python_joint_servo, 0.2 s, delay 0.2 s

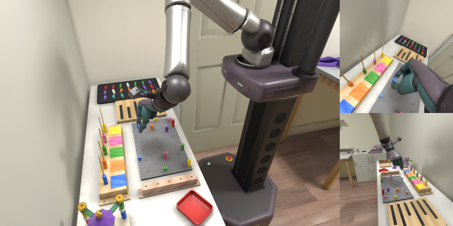R joints 7 58 49 101 92 -81 -5, 546 109 130, 34 3 -94, 9 -100 0, 1, tips 15 36 124, 16 58 126, 6 44 65, -10 41 57, -22 41 52. Torso joints 755. Base. Camera 614 699 611, -23 -78 -59, -96 29 -1
arm.servo_j([0.122, 1.018, 0.856, 1.760, 1.598, -1.409, -0.094])
arm.gripper.move(0.001)
arm.move_thumb(0.015, 0.036, 0.124)
arm.move_index(0.016, 0.058, 0.126)
arm.move_middle(0.006, 0.044, 0.065)
arm.move_ring(-0.010, 0.041, 0.057)
arm.move_little(-0.022, 0.041, 0.052)
torso.move(0.755)
base.move(0.000, 0.000, 0.000)

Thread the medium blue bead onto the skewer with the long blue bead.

arm.servo_j([-0.040, 1.087, 0.867, 1.394, 1.658, -1.510, -0.303])
arm.gripper.move(0.000)
arm.move_thumb(0.016, 0.044, 0.122)
arm.move_index(0.017, 0.049, 0.123)
arm.move_ring(-0.010, 0.042, 0.057)
arm.move_little(-0.021, 0.040, 0.052)
